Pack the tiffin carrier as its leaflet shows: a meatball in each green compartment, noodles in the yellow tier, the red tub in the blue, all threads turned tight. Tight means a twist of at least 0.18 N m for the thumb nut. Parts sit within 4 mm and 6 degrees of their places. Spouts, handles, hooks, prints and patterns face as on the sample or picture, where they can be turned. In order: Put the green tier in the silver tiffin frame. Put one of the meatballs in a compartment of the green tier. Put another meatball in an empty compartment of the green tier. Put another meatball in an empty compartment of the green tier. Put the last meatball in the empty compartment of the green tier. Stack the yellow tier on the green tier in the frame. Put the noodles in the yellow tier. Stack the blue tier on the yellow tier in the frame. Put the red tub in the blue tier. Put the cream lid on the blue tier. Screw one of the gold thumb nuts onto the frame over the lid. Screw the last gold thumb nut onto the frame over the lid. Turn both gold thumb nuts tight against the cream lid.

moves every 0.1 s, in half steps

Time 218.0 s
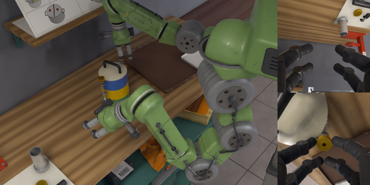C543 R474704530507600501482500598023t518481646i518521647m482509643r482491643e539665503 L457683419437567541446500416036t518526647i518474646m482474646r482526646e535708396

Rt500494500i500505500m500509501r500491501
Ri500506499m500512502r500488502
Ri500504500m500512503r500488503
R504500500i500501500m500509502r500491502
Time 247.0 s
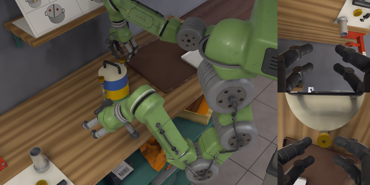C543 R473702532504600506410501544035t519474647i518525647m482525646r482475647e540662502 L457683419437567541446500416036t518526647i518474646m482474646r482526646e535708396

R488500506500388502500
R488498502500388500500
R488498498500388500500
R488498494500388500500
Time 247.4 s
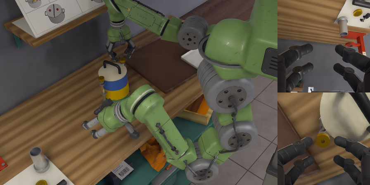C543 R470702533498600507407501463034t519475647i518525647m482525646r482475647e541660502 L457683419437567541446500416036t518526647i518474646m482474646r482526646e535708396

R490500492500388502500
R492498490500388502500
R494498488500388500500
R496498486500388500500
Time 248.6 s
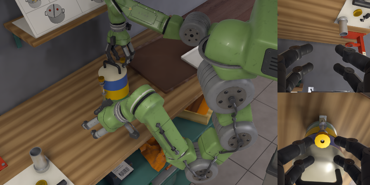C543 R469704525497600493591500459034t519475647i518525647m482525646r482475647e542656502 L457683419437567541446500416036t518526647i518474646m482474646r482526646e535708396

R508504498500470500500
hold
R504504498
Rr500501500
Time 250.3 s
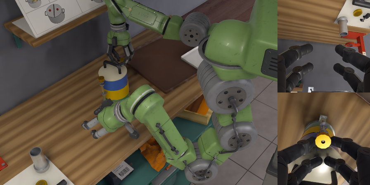C543 R470705525498600493594500465019t519482647i518517647m482506643r482491643e542657502 L457683419437567541446500416036t518526647i518474646m482474646r482526646e535708396

R498502502500552500500m500495498
R496502506498582500500i500486495m500498499r500503499
R494502510498604500500
R494502512500614500500
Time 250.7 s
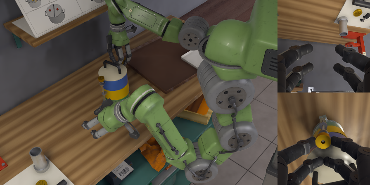C543 R468705526494600496556500417019t519482647i518517647m482506643r482493643e541661502 L457683419437567541446500416036t518526647i518474646m482474646r482526646e535708396

R496502514500616498500
R500502516500616500500
R504502514500616500500
R508502514500618500500
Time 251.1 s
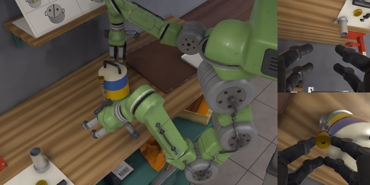C543 R467705530493600501487500401019t518482647i518517647m482506643r482493643e540666503 L457683419437567541446500416036t518526647i518474646m482474646r482526646e535708396

R510502512500618500500
R512500510500616500500
R514500510500616500500
R516502506500616500500e496504502
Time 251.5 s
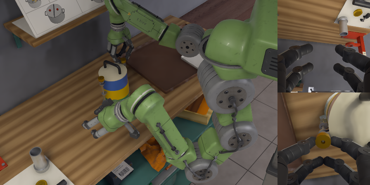C543 R469705533497600506412500453019t518482647i518517647m482506643r482493643e539669503 L457683419437567541446500416036t518526647i518474646m482474646r482526646e535708396

R516502502500616500500e498492500
R516500498500602500500
R514502496500582500500
R508502498500552500500
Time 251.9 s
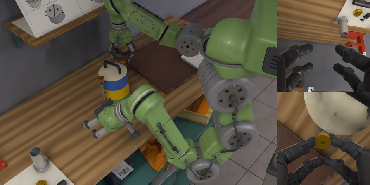C543 R472705534502600507401500517019t518482647i518517647m482506643r482493643e539668503 L458683419437567541446500416036t518526647i518474646m482474646r482526646e535708396

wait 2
Rt500510496i500489496
Rt500504499i500495499m500499500r500501500
Rt500499500i500501500m500501500r500499500
Rt500499500
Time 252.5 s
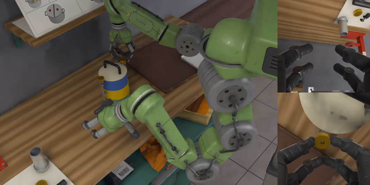C543 R472705534502600507402501521021t518480648i518518647m482507643r482492644e539668503 L457683419437567541446500416036t518526647i518474646m482474646r482526646e535708396

Rt500499500i500502500m500502500r500498500
Rt500498500i500503500m500503500r500497500
R502498498t500496500i500505500m500506501r500494501
Rt500493499i500507500m500513502r500488502
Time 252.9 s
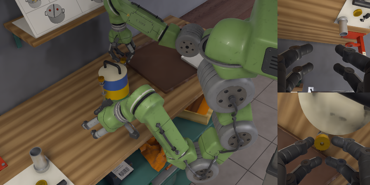C543 R472705533502600507402501521028t518477648i518521647m482511643r482488644e539669503 L457683419437567541446500416036t518526647i518474646m482474646r482526646e535708396

Rt500496499i500505500m500513503r500488502
Rt500499499m500511502r500490502
Rm500507502
R500494500500478500500r500496501 L502500514496504500500
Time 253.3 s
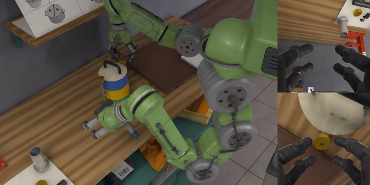C543 R472705533502600507402501520035t518474647i518525647m482523646r482477646e539669503 L457683419437567540446500416036t518526647i518474646m482474646r482526646e535708396

R496488498500448500500e498498500 L499504534492510498500e496486508
R492484496500418500500 L498506560486518494500
R490486496500398502500m500501500 L496510580480524491500
R490494492500386502500 L495512594478528491500
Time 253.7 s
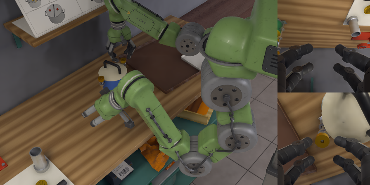C543 R470702532497600507409500458035t518474647i518525647m482524647r482475646e539667503 L456685433447575540434494425036t518526647i518474646m482474646r482526646e532704399

R492496492500384500500 L495512600478530491500
R494498488500384500500 L495514602478534491500
R496498486500384500500 L495512602480534491500
R498498484500384500500 L495512602482536489500
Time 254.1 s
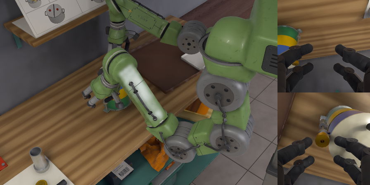C543 R468702529493600502473500404035t518474647i518525647m482525647r482475646e540665502 L455689455462584538418488444036t518526647i518474646m482474646r482526646e524697407

R500498484498384500500 L493512602484536490500
R504498484498384502500 L493512602486536492500
R508498484498384502500 L493512602488536492500
R512498486500384500500 L493514602490538490500
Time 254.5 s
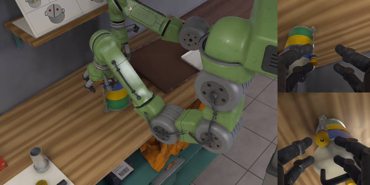C543 R468702526494600495555499416035t518474647i518525647m482525647r482475646e542661502 L453693477479591536405491469036t518526647i518474646m482474646r482526646e514689419

R514498488500384500500 L493512600492538490500
R514498490500384500500 L491512598494538490500
R516498492500384502500 L491512594496536490500
R518498495500384502500e500486502 L494508574498528492500
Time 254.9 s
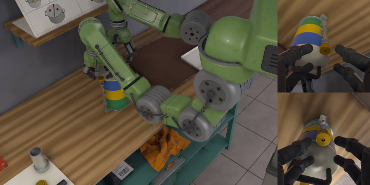C543 R471702525499600492599500486035t518474647i518525647m482525647r482475646e543655502 L452696497497594534400498496036t518526647i518474646m482474646r482526646e504680432

R520500499500384500500e496498502 L497504552500520494500
R518498503500382500500e492496504 L499502526
R518496505500382500500e494492504 L500498506502504500500
R516500506500384500500e494498502
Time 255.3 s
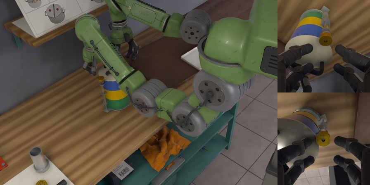C543 R475702526505600494575500566035t518474647i518525647m482525647r482475646e543654501 L452697503501594534400500504036t518526647i518474646m482474646r482526646e501677437

R514506510500386500500e496500502
R510512510498398500500e496500502
R506512510498418500500e496504502
R504510506500450500500
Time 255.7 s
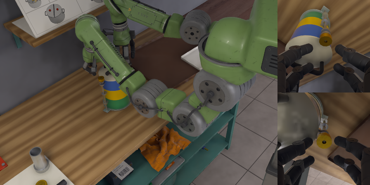C543 R476704528508600498517501598034t518475646i518525647m482525647r482475646e543654502 L452697502501594535400500503036t518526647i518474646m482474646r482526646e501677437

hold
hold
hold
L500510502500504500500
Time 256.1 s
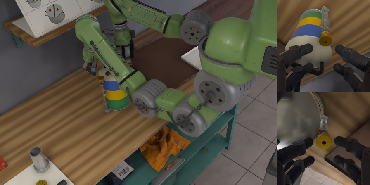C543 R476704528508600499514500599033t518476646i518525647m482525647r482475646e543654501 L452697502501594535400500504036t518526647i518474646m482474646r482526646e501677437

Rt500498501 L500522506500508500500
L500526506498508500500
Rt501497502 L500522502
L502516500
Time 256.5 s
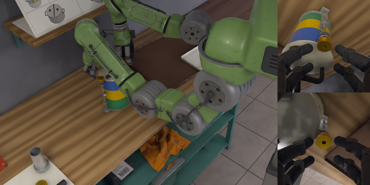C543 R476704528507600498514501599033t518476646i518525647m482525647r482475646e543654501 L451702503503594534400500508036t518526647i518474646m482474646r482526646e501679437

L502512498
L502506498
Rt500496501
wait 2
L500500500
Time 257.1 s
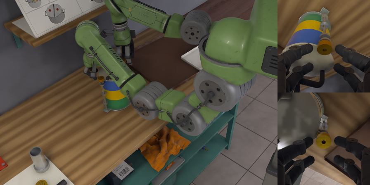C543 R476704528507600498514501599033t519476647i518525647m482525647r482475646e543654502 L451703503503594534400500508036t518526647i518474646m482474646r482526646e501680437

Rt500496501 L500500502502498500500
hold
L500498498
Rt500495501
hold
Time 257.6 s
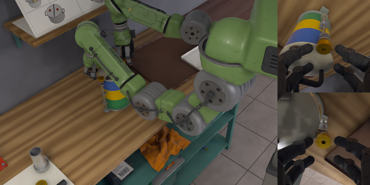C543 R476704528507600498514501599034t519475647i518525647m482525647r482475646e543654502 L451703504502594535400500507035t518526647i518474646m482474646r482526646e501680437

Lt500497500i500503500m500503500r500497500
Lt500495500i500505500m500505500r500495500
Rt499495501 Lt500495500
Lt500495500i500505500m500505500r500495500
Lt500495500i500505500m500505500r500495500
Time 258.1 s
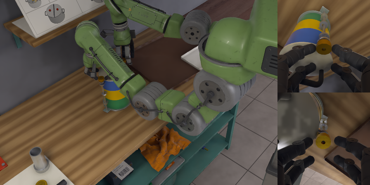C543 R476704528507600499514500599034t518475646i518525647m482525647r482475646e543654502 L451704504502594535400500507024t518520647i518480646m482480646r482520646e501680437

Rt500495501 Lt500495500i500505500m500505500r500495500
Lt500499500i500501500m500505500r500495500
Li500499500m500505500r500495500
Lt500501499m500505500r500495500
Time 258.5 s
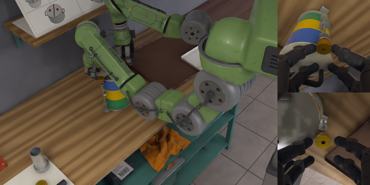C543 R476704528507600499514500599034t518475646i518525647m482525647r482475646e543654502 L451703504502594535400500507023t518519647i518480647m482485647r482515647e501680437

Lm500505500r500495500
Lm500505500r500495500
Lm500505500r500495500
Lm500505500r500495500
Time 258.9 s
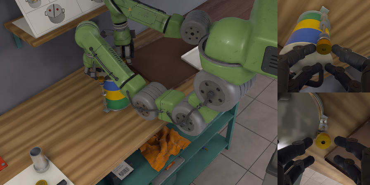C543 R476704528507600499514500599034t518475646i518525647m482525647r482475646e543654502 L451704504502594535400500507024t518520646i518480647m482491647r482509647e501680437

Rt501495501 Lm500505500r500495500
Lt500495498i500510497m500508496r500492496
Lt500481492i500528487m500525485r500475485
R502504496t500495502 Lt500470485i500542475m500538471r500462471
Lt500467482i500545471m500541467r500459467
Lt500468482i500544471
hold
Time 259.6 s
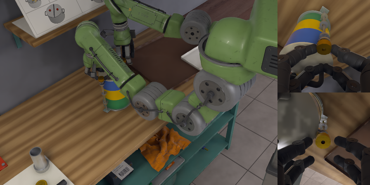C543 R476704529507600498514501599034t519475647i518525647m482525647r482475646e543654502 L451704504502594535400500507018t518517645i518483646m482495645r482505645e501680437

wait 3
L500496498
hold
Rt500495501
hold
hold
Lt500483493i500525489m500523487r500477487
Lt500501500i500501500m500501500r500499500
Li500499500m500499500r500501500
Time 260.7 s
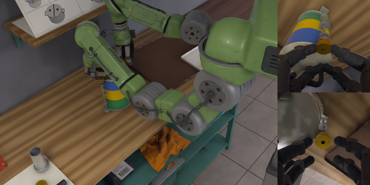C543 R476704528507600499514500599034t519475647i518525647m482525647r482475646e543654502 L451703504502594535400500507021t518518646i518481647m482494646r482506646e501680437

Lt500502500i500499500m500499500r500501500
Li500499499m500499499r500501499
Lt500502499i500499499m500498499r500502499
Lt500508500i500492499m500488500r500512500
Lt500508501i500492500m500484501r500516501
Li500494500m500485501r500515501
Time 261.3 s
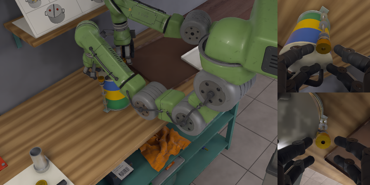C543 R476704528507600499514500599034t519475647i518525647m482525647r482475646e543654502 L451703504502594535400500507035t518525646i518474646m482484646r482516646e501680437

Lt500501501i500500501r500509501
L502498496500498500500t500498500
L502498494t500498500
L500500494500498500500r500501500
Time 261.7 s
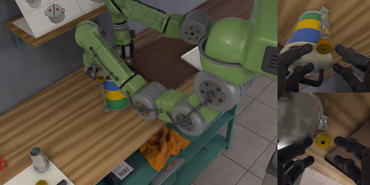C543 R476704528507600499514500599034t518475647i518525647m482525647r482475646e543654502 L451703503502594535400500506035t518525646i518474647m482476646r482524647e501680436

L500500496i500501500
hold
L502498498
Rt500496501
Lt500495500i500505500m500504500r500495500
hold
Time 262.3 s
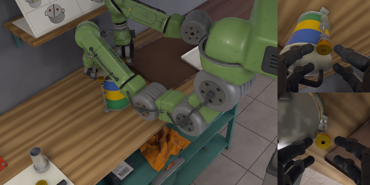C543 R476704528507600498514500599034t518475646i518525647m482525647r482475646e543654502 L451703503502594535400500506030t518523647i518477647m482477646r482523647e501680436

Lt500495500i500505500m500504500r500495500
Lt500495500i500505500m500504500r500495500
Lt500495500i500505500m500504500r500495500
Lt500498500i500506500m500504500r500495500
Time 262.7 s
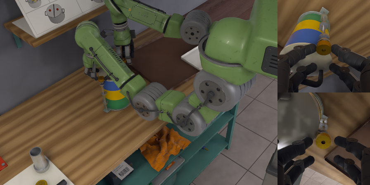C543 R476704528507600499514500599034t518475646i518525647m482525647r482475646e543654502 L451703503502594535400500506022t518518647i518481647m482482646r482517647e501680436

Lt500501500i500500499m500504501r500495500
Li500500499m500504500r500495500
Lm500505500r500495500
Lm500505500r500495500
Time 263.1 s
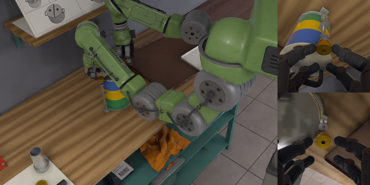C543 R476704528507600498514500599034t518475646i518525647m482525647r482475646e543654502 L451703503502594535400500506024t518520647i518480647m482486647r482512647e501680436

Lm500505500r500495500
Lm500505500r500495500
Lm500505500r500495500
Lm500505500r500496500
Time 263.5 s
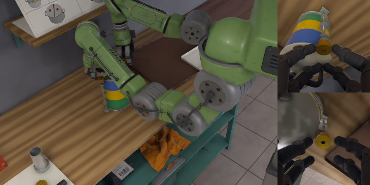C543 R476704528507600499514500599034t518475646i518525647m482525647r482475646e543654502 L451703503502594535400500506024t518520647i518480647m482492647r482506647e501680436

Lt500498500i500501500m500501500r500499500
Lt500486494i500519492m500518490r500482490
Lt500474487i500536481m500533477r500466476
Lt500467480i500545470m500542465r500458464
Lt500468481i500544471m500541467r500459466
hold
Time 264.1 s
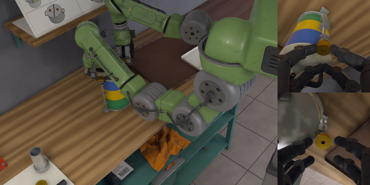C543 R476704528507600498514501599034t518475646i518525647m482525647r482475646e543654502 L451703503502594535400500506018t518516645i518483646m482495645r482504645e501681436

Lt500469482m500540468
hold
Rt500496501
hold
R504504494502500498500
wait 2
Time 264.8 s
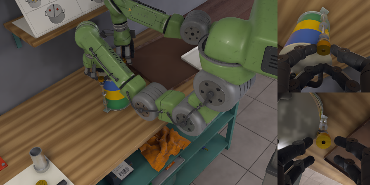C543 R476704528508600499513500599034t518475646i518525647m482525647r482475646e543654501 L451703503502594535400500506018t518516645i518482646m482495645r482504645e501681436

hold
Rt500503501i500495500m500495500r500505500
Rt500504500
Rt500504500i500495500m500495500
Rt500505500i500495500m500495500r500505500
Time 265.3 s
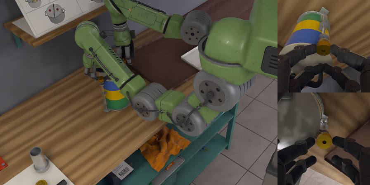C543 R476705528508600499513500599026t518479646i518521647m482521647r482479646e543654501 L451703503502594535400500506018t518516645i518482646m482495645r482504645e501681436

Ri500499500m500495500r500505500
Rt500504501m500495500
R502502496500500500500t500499500m500495500r500505500
Rm500495500r500505500
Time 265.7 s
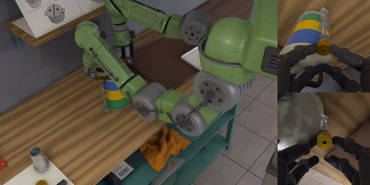C543 R476705528508600499513500599022t518483647i518521647m482516647r482484646e543654501 L451703503502594535400500506018t518516645i518483646m482495645r482504645e501681436

Rm500495500r500505500
Rm500495500r500505500
Rm500495500r500505500
Rm500495500r500505500
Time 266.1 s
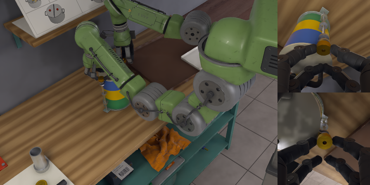C543 R476705528508600499512500599023t518482646i518521647m482510647r482490647e543655501 L451703503502594535400500506018t518516645i518482646m482495645r482504645e501681436

Rm500495500r500505500
Ri500498500m500499500r500501500
Rt500511496i500480493m500483491r500517491
Rt500523489i500463481m500467477r500533477
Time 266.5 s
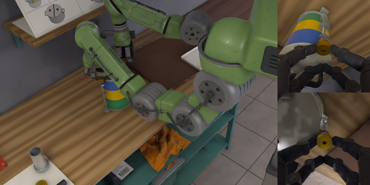C543 R476705528508600499513500599019t518484645i518519647m482505646r482494646e543655501 L451703503502594535400500506018t518516645i518482646m482495645r482504645e501681436

Rt500531482i500454470m500458465r500541466
Rm500460467
Rt500530483m500460467r500540468
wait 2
L504496496500524500500
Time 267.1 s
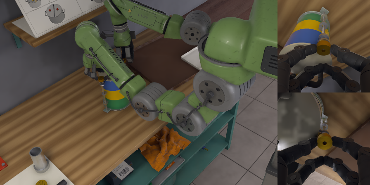C543 R476705528508600499513500599017t518485645i518519646m482504645r482495645e543655501 L451703503502594535400500506018t518516645i518482646m482495645r482504645e501681436

L506496496500542500500
L504498496500532500500
Rt500524488i500461478m500465475r500534476
Rt500518492i500469485m500473483r500527484
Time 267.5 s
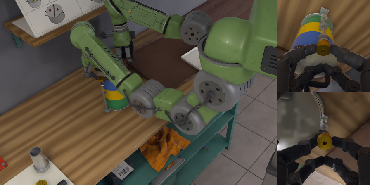C543 R476705528508600499513500599017t518485645i518519646m482504645r482495645e543655501 L452704503509594534403500526018t519516645i518482646m482495645r482504645e499678436

Rt500512495i500477491m500480489r500519490 L502496498
Rt500513495 L502496498500506500500
Rt500515494i500475489m500478487r500522487 L504498496500524502500
Rt500519492i500470486m500473484r500527484 L506498496500540502500
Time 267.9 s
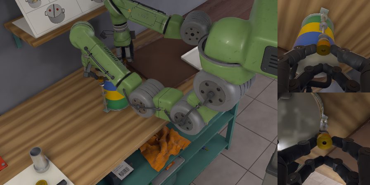C543 R476705528508600499513500599018t518484645i518519646m482505645r482495645e543655501 L452704503511594533406500533018t519516645i518482646m482495645r482504645e499677437

Rt500522490i500466482m500469480r500530480 L504496496500532500500
Rt500525487i500462478m500466475r500534476
Rt500527485i500458475m500463472r500537472
Rt500530482i500455470m500460467r500540467
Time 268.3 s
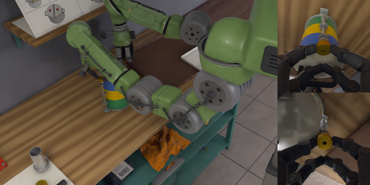C543 R476705528508600499513500599017t518485645i518519646m482504645r482495645e543655501 L452703503516594531411500546018t519516645i518482646m482495645r482504645e497674437

L502498496500504502500
Rt500525487i500461478m500465475r500534476 L504498496500524502500
Rt500518492i500469485m500473483r500527484 L504496496500540500500
Rt500512495i500477491m500480489r500519490 L504496496500530500500
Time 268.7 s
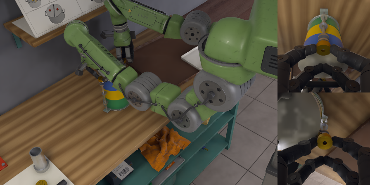C543 R476705528508600499513500599018t518485645i518519646m482505645r482495645e543655501 L453703503522594528421500561018t519516645i518482646m482495645r482504645e496671438

L502496496500512500500
Rt500516493i500472488m500476486r500524486
Rt500520491i500468484m500471482r500529482
Rt500525487i500462478m500466475r500534476 L502496496500504502500
